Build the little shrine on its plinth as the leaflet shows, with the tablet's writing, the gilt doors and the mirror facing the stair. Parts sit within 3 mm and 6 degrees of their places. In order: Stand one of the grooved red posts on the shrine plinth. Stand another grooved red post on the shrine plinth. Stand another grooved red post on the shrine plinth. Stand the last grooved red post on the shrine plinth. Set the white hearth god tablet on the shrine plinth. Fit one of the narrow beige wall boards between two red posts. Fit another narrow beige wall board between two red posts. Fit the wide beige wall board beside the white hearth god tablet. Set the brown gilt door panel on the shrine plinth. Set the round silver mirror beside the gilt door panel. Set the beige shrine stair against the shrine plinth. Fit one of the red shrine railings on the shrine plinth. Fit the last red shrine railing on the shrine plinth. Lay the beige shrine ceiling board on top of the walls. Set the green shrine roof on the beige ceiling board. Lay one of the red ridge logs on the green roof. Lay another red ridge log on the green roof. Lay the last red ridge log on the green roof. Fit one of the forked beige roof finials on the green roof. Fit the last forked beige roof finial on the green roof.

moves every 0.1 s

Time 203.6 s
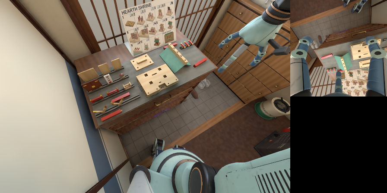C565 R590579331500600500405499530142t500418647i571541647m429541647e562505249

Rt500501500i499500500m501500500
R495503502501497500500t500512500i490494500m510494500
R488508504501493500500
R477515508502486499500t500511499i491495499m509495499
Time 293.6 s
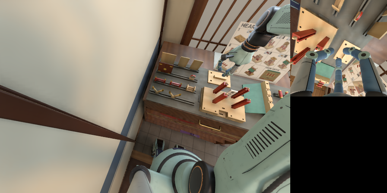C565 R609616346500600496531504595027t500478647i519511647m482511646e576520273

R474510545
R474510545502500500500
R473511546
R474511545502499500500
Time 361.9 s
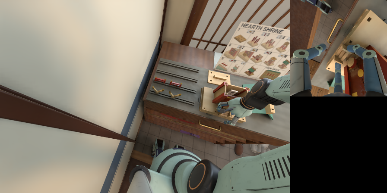C565 R614641289508600496530501595060t500455647i530516648m468516648e573508253

R504504500503500509500
R503505500
R501506500
R500506501
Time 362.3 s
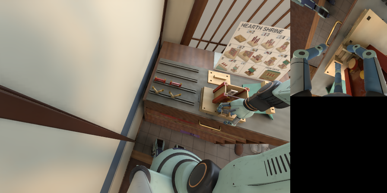C565 R615643289500600499530501595060t500455647i530516648m468516648e577510254

R500505500
R500503500
hold
Ri496499499
hold
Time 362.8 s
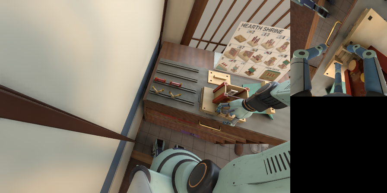C565 R615644290500600499530501595060t500455647i530516648m468516648e578511255

R500501500500500500500m504500499
Ri499500500m501500500
Rt500499500i501501500m499501500
R500500500t500497500i503502500m497501500
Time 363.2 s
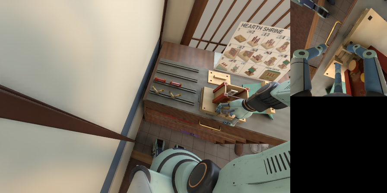C565 R615644290500600499530501595061t500455647i530516647m467517648e578511255

Rt500499500
Rt500503500
hold
hold
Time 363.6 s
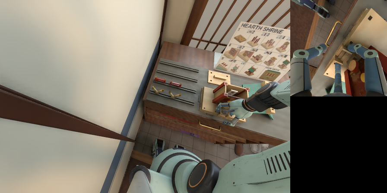C565 R615644289500600499530501595064t500456647i533517647m465517648e578511255

hold
Rt500501500
R500499500
hold
R500499500i506504500m497503500
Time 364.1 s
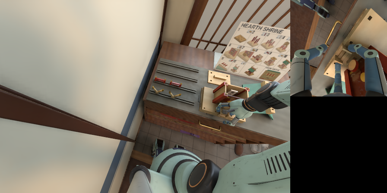C565 R615644289500600499530501595063t500458647i533517647m465518648e577510255

R500497500i504504500m498503500
R500494500m499503499
R500492500i500501499
R500492500
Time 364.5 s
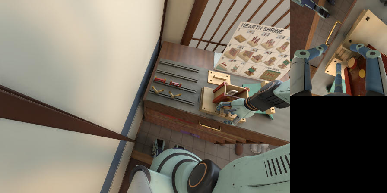C565 R615641290500600499530501595068t500458647i536521647m463521647e576509254

R500495500
hold
hold
R497493503t500507500i495497500m505497500
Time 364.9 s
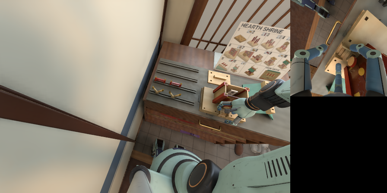C565 R615640290500600499530501595068t500458647i536521646m463521647e575509253

R492484506t500513500i490494500m511494500
R485474512t500513500i490494500
R479466518t500512499i490494500m511494500
R475463521500500501500t500506500i496498500m505498500
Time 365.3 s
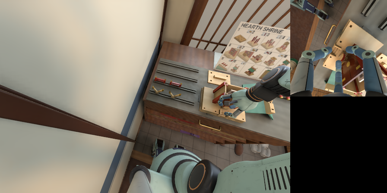C565 R607627296500600499530501595040t500473647i525514646m475514647e568505248

R474464523t500505500i496498500m505498500
R472467525t500501499m502499499
R470473527t500507498i491495497m509495497
R467490529t500503499i498499499m503498499
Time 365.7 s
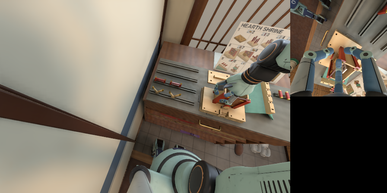C565 R594615307500600499530501595028t500478646i520511645m481511645e562503243

R465508531t500507498i492496497m508495497
R464517532t500497502i502501502m497501502
R463519533
R463519532t500495501
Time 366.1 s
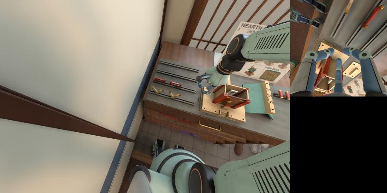C565 R578621321500600498530502595029t500477647i520511646m480511646e561506252

R463519532t500498500
R463519532
R464520532
R464519532502500501500
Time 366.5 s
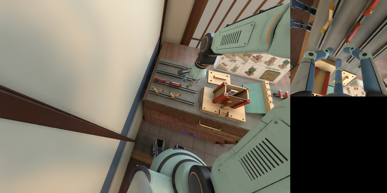C565 R562629334500600498530502595031t500476647i520512647m479512647e559512265

R465518530
R474514523
R484510515501500500500
R492506507
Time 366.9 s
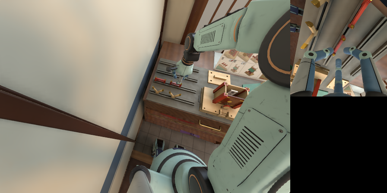C565 R552634343500600499530501595031t500476647i520512647m479512647e555517274

hold
hold
hold
hold
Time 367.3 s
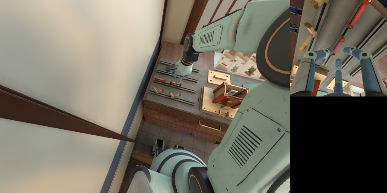C565 R552635343500600500530500595031t500476647i520512647m479512647e555518275

R500505500
R499512500
R499519500
R499521500500500501500
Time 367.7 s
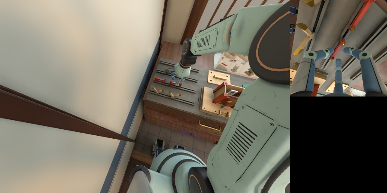C565 R551641343500600500530500595031t500476647i520512647m479512647e555519277

R499518500
R500512500
R500506500
hold
